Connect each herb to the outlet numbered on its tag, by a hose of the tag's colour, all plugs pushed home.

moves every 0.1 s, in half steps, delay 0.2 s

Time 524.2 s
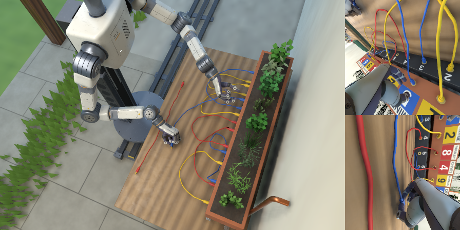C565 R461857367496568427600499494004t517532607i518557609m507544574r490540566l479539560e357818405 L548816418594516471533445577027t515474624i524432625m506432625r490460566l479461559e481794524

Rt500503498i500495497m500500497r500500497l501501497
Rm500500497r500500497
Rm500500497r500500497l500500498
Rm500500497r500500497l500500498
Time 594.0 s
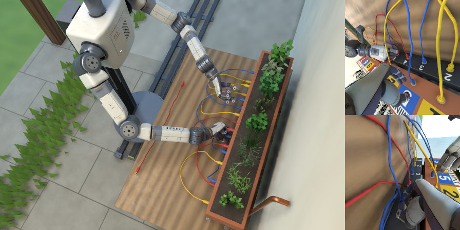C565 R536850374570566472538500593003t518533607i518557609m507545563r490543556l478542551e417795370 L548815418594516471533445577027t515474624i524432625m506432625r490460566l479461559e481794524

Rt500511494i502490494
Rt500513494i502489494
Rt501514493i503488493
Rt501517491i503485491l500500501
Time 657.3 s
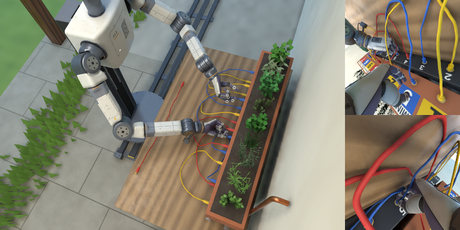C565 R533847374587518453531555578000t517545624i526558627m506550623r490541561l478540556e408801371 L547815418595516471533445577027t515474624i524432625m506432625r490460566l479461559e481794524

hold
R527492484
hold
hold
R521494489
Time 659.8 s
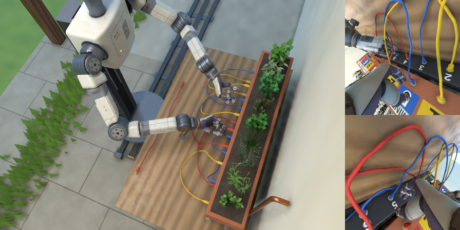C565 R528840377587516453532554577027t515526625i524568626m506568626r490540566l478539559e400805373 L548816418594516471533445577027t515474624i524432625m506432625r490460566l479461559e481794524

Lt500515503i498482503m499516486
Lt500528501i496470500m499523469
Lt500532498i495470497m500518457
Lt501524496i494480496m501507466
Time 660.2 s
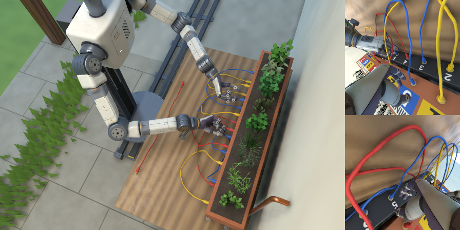C565 R529840377587516453532554577027t515526625i524568626m506568626r490540566l478539559e400805373 L548816418594516471533445577037t515484626i522420628m505444616r490460566l479461559e481794524

Li495491497m501502484
Lm501500495
Lm500500498
Lm500499498
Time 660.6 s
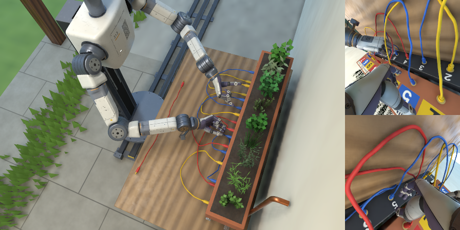C565 R529840377587516453532554577027t515526625i524568626m506568626r490540566l478539559e400805373 L548816418594516471533445577071t515512623i515396624m506457576r490460566l479461559e481794524

hold
Rt500498501i500504501m500497498
Rt500487502i498515502m499486489
Rt500474501i495528501m499478472
Rt501468498i495531497m500479461
Rt501474496i494522495m501492465
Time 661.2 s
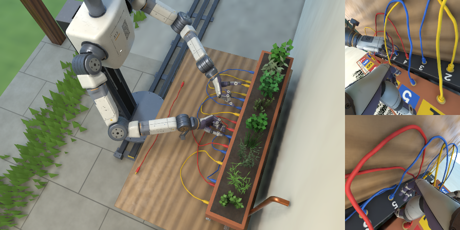C565 R529840377587516453532554577034t515519626i523578628m506558618r490540566l478539559e400805373 L548816418594516471533445577072t516513623i515396624m506456575r490460566l479461559e481794524

Rm501498481
Ri497506498m500499492
Rm500500495
hold
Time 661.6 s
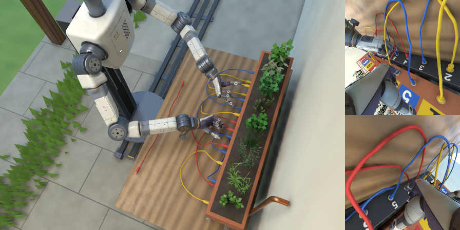C565 R528840377587516453532554577069t516488623i516602625m506543578r490540566l478539559e400805373 L548816418594516471533445577072t516513623i515396624m506456575r490460566l479461559e481794524

Ri500503499
hold
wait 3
R483498498t500516502i500490502 L495502503499496501500t499484501i500511501
R463494496t500518499i500488502 L486504506500490503500t500483500i500512501
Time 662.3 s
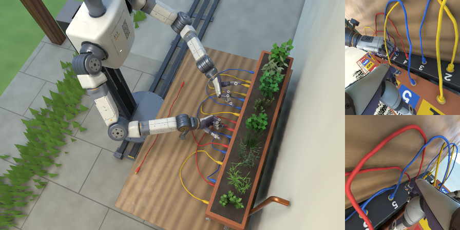C565 R529840377587516453532554577072t516488623i515606624m506544574r490540566l478539559e400805373 L548816418594516471533445577072t516513623i515396624m506456575r490460566l479461559e481794524

R437488492499502501500t500516496i500487501 L477506511502484504500t500485497i500512499
R423478490497506503500t500511489i500489493 L468506514502478507500t500490491i500511489
R433466488495512509500t500511484i500489488 L466510517500476508500t501488484i501513482
R454456488491520513500t501512487i501489483 L467512519500476508500t501489486i501511485
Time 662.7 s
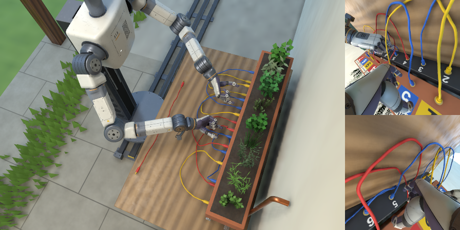C565 R519838376586516452533555577046t516507621i515591625m506544574r490540566l478539559e389806371 L545817420596519479528446579047t515495622i515410624m506456575r490460566l479461559e477798523

R470450489488528519500t501513492i501490488 L469514520500474508500t500489491i501510492
R475450489488532522500t500508498i501490494 L470514521499474510500t500490497i501510499
R475448489493532520500i501491499e529518534 L469514520499474510500t500497499i501504499m500500499e464528484
R474450487495534520500t500501500i501495500 L468514517499476510500t500499500i500504500m500500499
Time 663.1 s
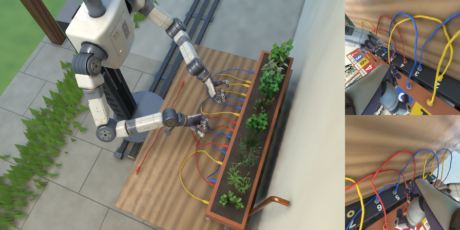C565 R509830373576522438537564568023t517522606i516576608m506544574r490540566l478539559e386809376 L538820425597525497517447583024t516480607i516426608m506456575r490460566l479461559e471804521

R468464485498534520500t500499500i500497500 L466514517496476510500m500501500
R462482482498536520500t500499500i500499500 L469514520496476510500t500499500m500500501
R456500480500536518500i500498500 L469516520496476510500i500502499
R452510479502536515500t500504499i501495498m500500498r500500498l501500499 L468514517495476509500t501494498i501506498m500500498r500500498l500499499
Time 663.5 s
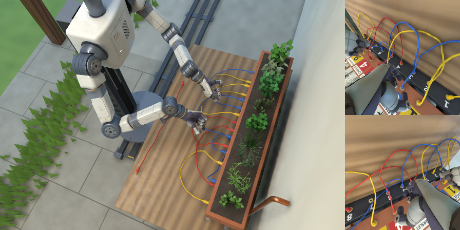C565 R503822370558528424541570558018t517524606i517569608m506544574r490540566l478539559e391811379 L532822429594532511507449586019t516478607i517431608m506456574r490460566l479461559e465808518

R448516477505536515500t500502499i500498499m500499500r499500500l501500500 L468514517493476507500t500498499i500502499m500500499r499500500l500499500
R448518477506536514500t501501500i500501500m500500501 L467514519493476507500t501499500i500498501r500500501l500500501
R449516476506536511500r500500501 L469514520493476507500t500501501m500500501
R449516476509536508500 L469516520492476509500
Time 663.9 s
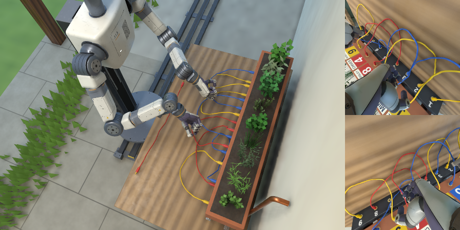C565 R492823365534535412546575548014t517526606i518566607m506544573r490540565l479539559e393813383 L525826433589539525495453588013t517474605i518435606m506457573r490460565l479461558e459811516

R449516476510538507500 L470514519491476508500
R448516477510538504500 L469514520492476506500
R448516477510536501500 L469514520490476505500
R449516476510536498500e484510521 L467514519490476505500
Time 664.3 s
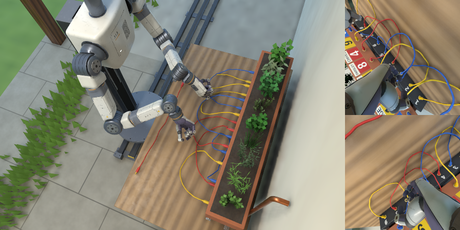C565 R479827359504543410554575538016t517525606i517568607m506544574r490540566l479539559e391815387 L517829439580546539481458589016t517475606i517432608m506457574r490460566l479461560e450815515

R448516475510536495500 L468514517489476503500
R446516476509536492500 L469516520489476503500
R446514476509536490500 L469516520490476502500
R448514475509536487500 L469514520489476501500
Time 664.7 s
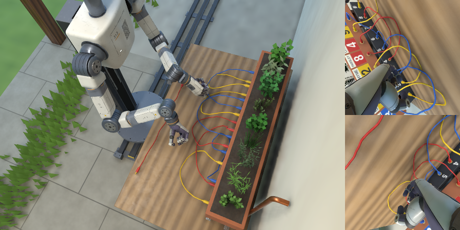C565 R467831354482550415564571528016t517525606i517568607m506544574r490540566l479539559e386817390 L510832443571552548467464587016t517475606i517431608m506457574r490460566l479461560e443818515

R448516475508534483500 L467514519489476501500
R446516476506532481500 L469514520489476501500
R446516476505530480500 L469514520489478498500
R446514476502530477500 L469514520489478498500e480506514
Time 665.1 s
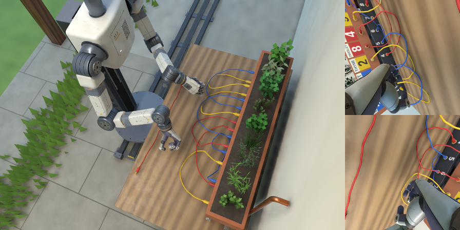C565 R456834350469557424575564516016t517525606i517568607m506544574r490540566l479539559e381818393 L504835447562557554454470584016t517475606i517431608m506457574r490460566l479461560e437819515

R446514476500530476500 L467514522489476498500e492504517
R446514476497528476500 L467510522487476496500e487504515
R445512478494526473500 L467510522488476495500e474506511
R445510478491526474500 L466508520490478493500
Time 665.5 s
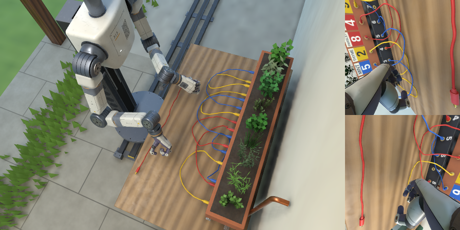C565 R443838344462565434588548497016t517525606i517568607m506544574r490540566l479539559e368819401 L496839452552561559439479576016t517475606i517431608m506457574r490460566l479461560e431821518

R443508476490526472500 L466506520490478493500
R443508476489524474500e432486528 L466506520490476493500
R443508476486524474500e427478518 L466508520490476493500
R445508475484524475500e430476515 L466508520491476492500
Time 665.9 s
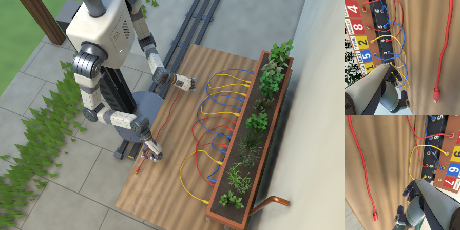C565 R432840340463568437593529478016t517525606i517568607m506544574r490540566l479539559e355818409 L489840457545564562426488567016t517475606i517431608m506457574r490460566l479461560e424822520

R445510478484524475500e440478524 L466508520493478493500
R446508479483522477500e446478521 L467508522493478493500
R458506484486518482500e460480515 L474504517494482495500e485500505
R472504489489512488500e475486510 L482502511496488496500e499500504
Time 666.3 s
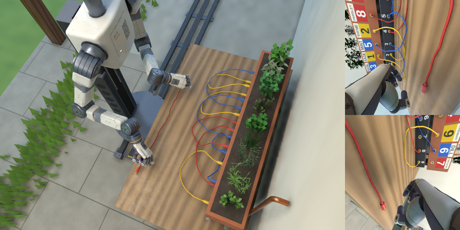C565 R420842335465568436591509460016t517525606i517568607m506544574r490540566l479539559e342813413 L481842461538567564416496554016t517475606i517431608m506457574r490460566l479461560e418823521

R487504494494508495500e491494508 L493502505e504500504
Re497500503
R500500500
hold
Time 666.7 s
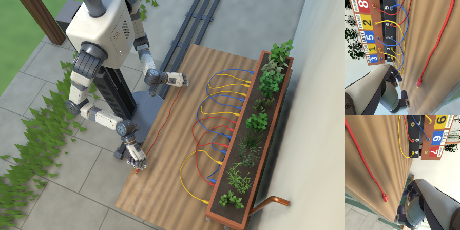C565 R415842333465567434588500452016t517525606i517568607m506544574r490540566l479539559e338811414 L478843463535567565412500548016t517475606i517431608m506457574r490460566l479461560e417823522

hold
hold
R500516500 L500514500501498499500
R500532500500498500500 L500532500
R499550499e496498499 L499548499
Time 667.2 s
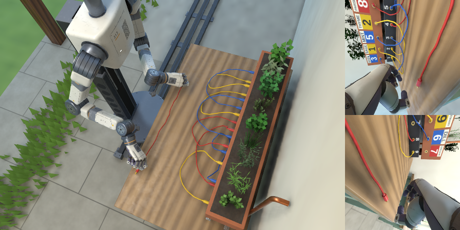C565 R415843332464566434588500452016t517525606i517568607m506544574r490540566l479539559e338811414 L478843463535567565412500547016t517475606i517431608m506457574r490460566l479461560e418823522

R499558499500498500500e492494488 L500556500
R499552499e495496490 L500552500
R500540500t500505500i500496500 L500540500t500495500i500505500
R500522500 L500522500499500499500
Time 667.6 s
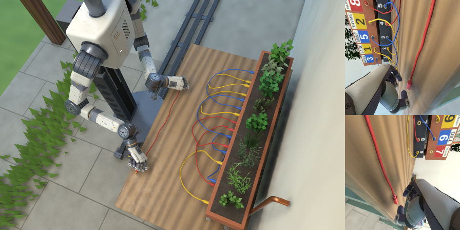C565 R415854332465566434588500453016t517525606i517568607m506544574r490540566l479539559e338811414 L478854463535567566412500547016t517475606i517431608m506457574r490460566l479461560e417823522

R500510500i500495500 L500510500i500505500
Rt500502500i501495500 Li501505500
Rt500502500i501495500 Li501505500
R500500500t500502500i501495500 Lt501498500i501505500
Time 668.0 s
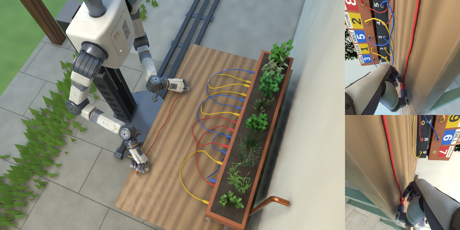C565 R415857332465566434588500453009t517530606i518563608m506544574r490540566l479539559e339811414 L478857463535567566412501547008t517470606i518437608m506457574r490460566l479461560e417823522

Rt500503500i500495500 Lt500497500i500505500
Rt500503500i500495500 Lt500496500i500505500
Rt500499500i500499500 Lt500501500i500501500
Rt501503497i501496497m500500498r500500499l500500499 Lt501497498i501504497m500500499r500500498l500500499
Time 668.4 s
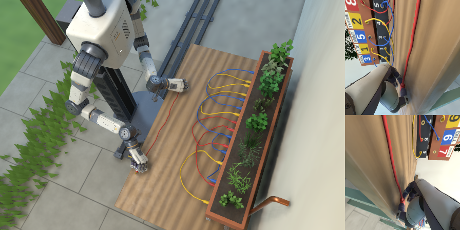C565 R415857332465566434588500453004t517532607i518558608m506544574r490540566l479539559e339811414 L478857463535567566412501547004t517468607i518442608m506457574r490460566l479461560e417823522

Rt501508495i502492495m500500497r500500497l500500497 Lt502492495i502508494m500500497r500500497l500500497
Rt501511494i502490494m500500497l501500497 Lt501488494i502510494l501500497
Rt501510495m500500497r500500497 Lt501493497i501507497m500500497r500500497
Rt501511495i502488494m500500497r500500497l501501497 Lt500497498i500504498m500500497r500500497l501499497
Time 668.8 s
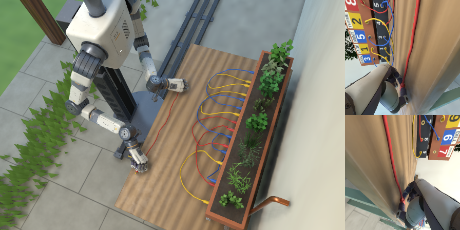C565 R415857332465566434588500453003t518533606i519558608m506544572r490540564l479539558e339811414 L478857463535567566412501547003t518467606i519442607m506457572r491460564l479461558e417823522

Rm500500497 Lm500500497
Rm500500497r500500497l500500498 Lm500500497r499500497l500500498
Rm500500497r500500497l500500498 Lm500500497r499500497l500500498
hold
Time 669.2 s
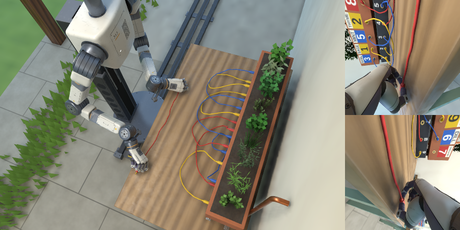C565 R415856332465566434588499453002t517534606i522557608m506544568r490540560l479540554e339811414 L478857463535567566412501547003t518467606i518442608m506457568r490460560l479460554e417823522

R501504501m500500497r500501498l500501498 Lm500500497r500499497l500499498
R503494500 L503490497
R510482495501498501500 L504478493
R522468487503492505500t502510495i498488493m500501498r499501499l500501499 L508466485499506504500m500499499r500499499l500499499
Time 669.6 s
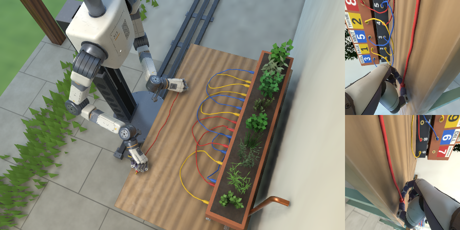C565 R415856332465567434588500453002t517534606i523557608m506544564r490540558l479540552e339811414 L478856463535567566412501547003t518467606i518442608m506457564r490459557l479460552e417823522

R534462483505484510500 L512462478498514509500
R541468481507476517500t503509496i499489493r500501499l500501499 L515468471498522511500
R546476479507470519500t502509495i502490493r500501499 L517478469498526514500m500499499r500498499
R547482478508466521500 L518484468498528517500
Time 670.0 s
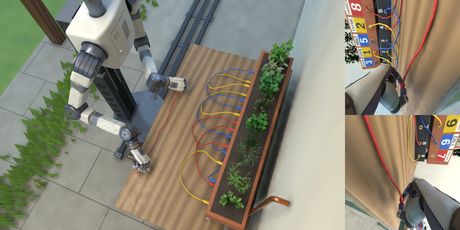C565 R420850329467566433592505460003t518533607i518558609m506545563r490541557l478541551e339811407 L480850459537569563415498552003t518467606i518442608m506456563r490458556l478459551e418823521

R547484478507466519500r500502499 L518484468498530517500
R545482476504466520500 L518484468498530517500
R547482478502466518500t500511494i501489493 L517484469499530516500t500497498i501505497e537496498
R547482478501466517500 L518484468501532514500
